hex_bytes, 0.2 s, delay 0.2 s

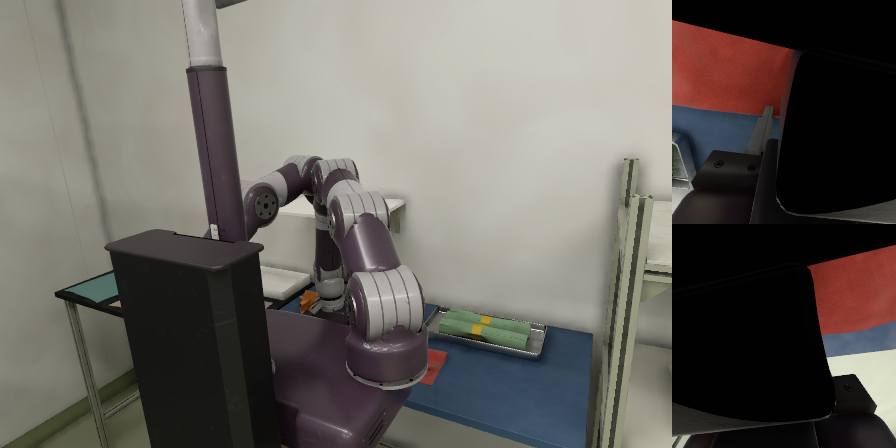R -42 624 1021, 1 100 0, 88 -1 -47, 33. L 12 624 1116, 0 100 0, -89 0 45, 31. Base. Camera 1480, -2 27 96, 100 6 0

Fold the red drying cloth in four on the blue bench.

7FF805822800800800A4E8047FF81B8067F880EAC2800800800
